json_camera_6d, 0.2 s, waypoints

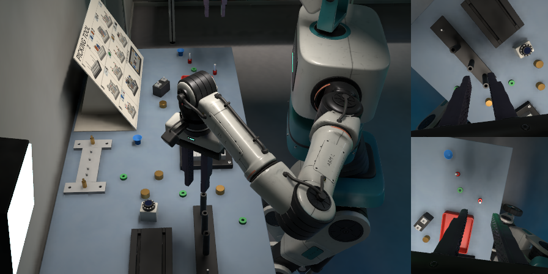R 31 -414 1626, -2 76 65, 100 -3 6, 42. L -19 103 1110, -1 75 66, -88 -33 35, 30. Base. Camera 981, 2 -76 -65
{"right": {"position": [0.031, -0.414, 1.626], "rotation": [-0.062, -0.654, 0.754, 0.998, -0.029, 0.056], "gripper": 0.042}, "left": {"position": [-0.019, 0.103, 1.110], "rotation": [-0.481, 0.579, -0.659, -0.877, -0.327, 0.353], "gripper": 0.030}, "base": [0.000, 0.000, 0.000]}

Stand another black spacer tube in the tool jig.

{"right": {"position": [0.031, -0.414, 1.626], "rotation": [-0.062, -0.653, 0.755, 0.998, -0.029, 0.057], "gripper": 0.042}, "left": {"position": [-0.020, 0.101, 1.109], "rotation": [-0.494, 0.567, -0.659, -0.869, -0.335, 0.364], "gripper": 0.030}, "base": [0.000, 0.000, 0.000]}
